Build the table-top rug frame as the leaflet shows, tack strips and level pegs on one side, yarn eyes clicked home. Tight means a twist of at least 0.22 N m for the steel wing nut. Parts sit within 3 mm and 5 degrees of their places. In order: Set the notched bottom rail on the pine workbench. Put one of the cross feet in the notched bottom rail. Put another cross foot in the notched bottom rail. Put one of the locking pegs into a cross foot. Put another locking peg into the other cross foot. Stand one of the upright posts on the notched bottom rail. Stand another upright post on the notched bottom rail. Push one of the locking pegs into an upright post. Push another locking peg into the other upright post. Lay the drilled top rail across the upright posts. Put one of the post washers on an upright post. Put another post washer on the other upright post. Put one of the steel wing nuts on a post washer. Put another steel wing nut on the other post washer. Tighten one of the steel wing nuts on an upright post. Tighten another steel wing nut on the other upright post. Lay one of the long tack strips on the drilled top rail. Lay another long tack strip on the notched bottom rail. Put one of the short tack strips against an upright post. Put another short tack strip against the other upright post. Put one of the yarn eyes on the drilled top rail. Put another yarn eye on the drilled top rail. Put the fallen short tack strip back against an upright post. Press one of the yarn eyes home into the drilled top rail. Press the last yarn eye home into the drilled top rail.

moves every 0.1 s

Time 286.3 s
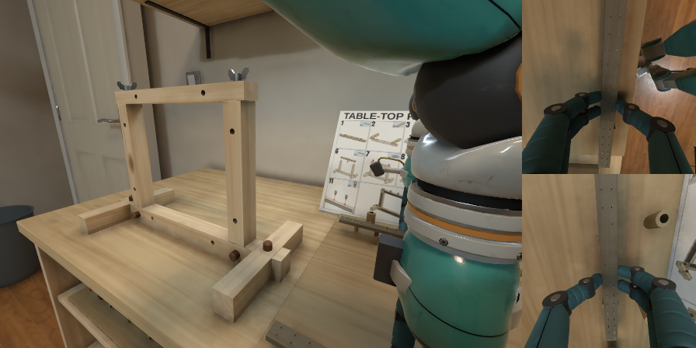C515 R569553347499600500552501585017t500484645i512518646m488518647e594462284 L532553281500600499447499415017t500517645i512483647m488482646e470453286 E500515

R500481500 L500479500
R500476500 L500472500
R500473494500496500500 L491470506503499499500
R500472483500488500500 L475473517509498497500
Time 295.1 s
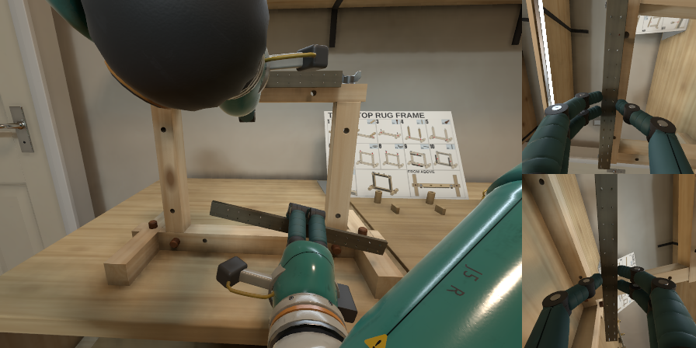C515 R513540325510499599520402497017t500484645i512518646m488517647e568501286 L498488337508497600502600502017t500517646i512484647m488483646e438439287 E500515

R499500501502500499500
hold
R500500500 L499500500
hold
hold
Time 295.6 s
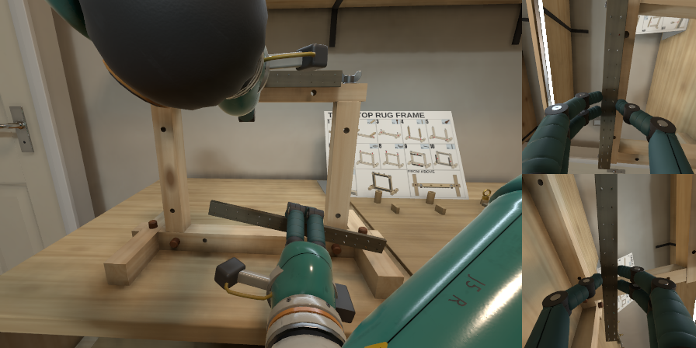C515 R513540325510499600520402497017t500484645i512518646m488517647e569502285 L498488337508497600502600502017t500517646i512484647m488483646e438439286 E500515

R501500500
R501500500
hold
hold
L500504502499502500500
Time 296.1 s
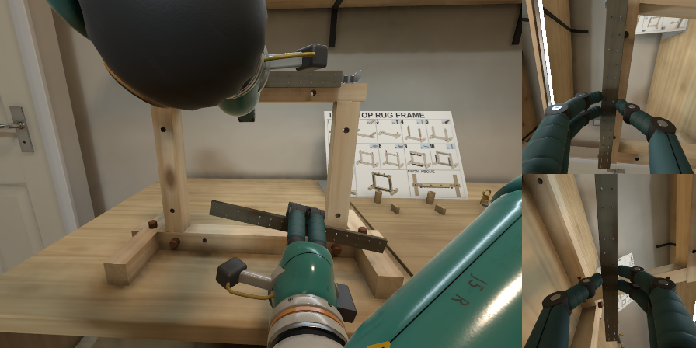C515 R513540325510499600520402497017t500484645i512518646m488517647e569502285 L498488337509498600502600502017t500517646i512484647m488483646e438439287 E500515

L501508504498503500500
L500509504
L500507504
L501505504
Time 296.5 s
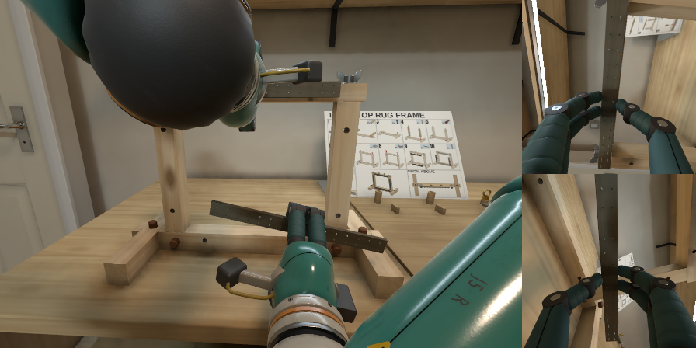C515 R513540325510499600520402497017t500484645i512518646m488517647e569502285 L498491338511499599502600501017t500517646i512484647m488483646e437441287 E500515

L501502503e503499500
L500501503499500500500
L500500503
hold
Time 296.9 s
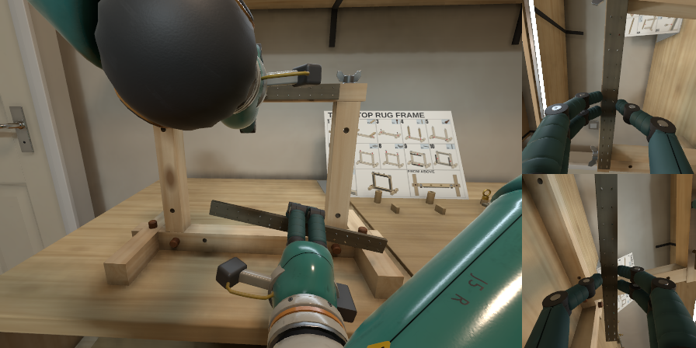C515 R513540325510499600520402497017t500484645i512518646m488517647e569502285 L498492340511500599502600500017t500517646i512484647m488483646e437441287 E500515

L501500501
hold
L500499500
L499499500
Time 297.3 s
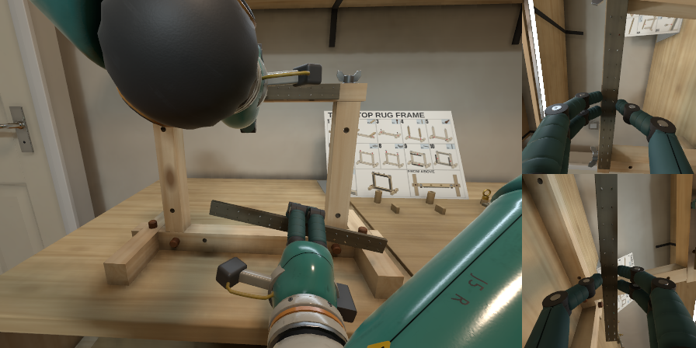C515 R513540325510499600520402497017t500484645i512518646m488517647e569502285 L498492340511500599502600500017t500517646i512484647m488483646e437441287 E500515

L499500501
L500501501
Lt500487495i500510496m500509497
L500500502
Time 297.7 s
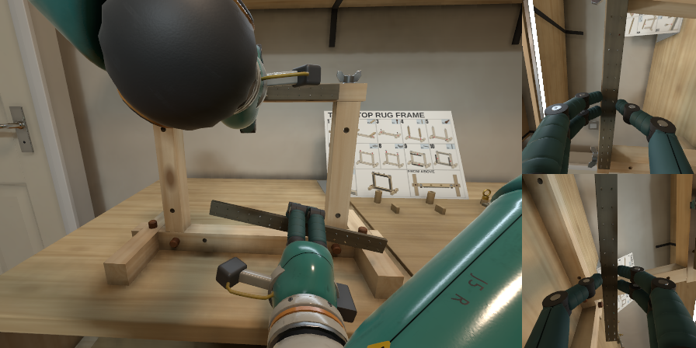C515 R513540325510499600520402497017t500484645i512518646m488517647e569502285 L498492341511500599502600500017t500517646i512484646m488483646e437441287 E500515

Rt500510497i500491497 L501500503501500500500
L501501504503500500500
L500501504504500500500
L500501502503500500500
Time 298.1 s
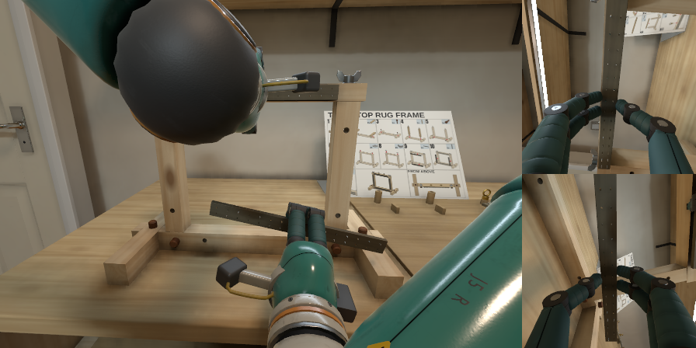C515 R513540325510499600520402497017t500483646i512517646m488517646e569502285 L498492342511496599502600504017t500517646i512484646m488483646e438442288 E500515

hold
hold
Lt500490497i500508498m500507498
Lt500497499i500503499m500502499
Rt500512495 Lt500501500i500499500m500499500
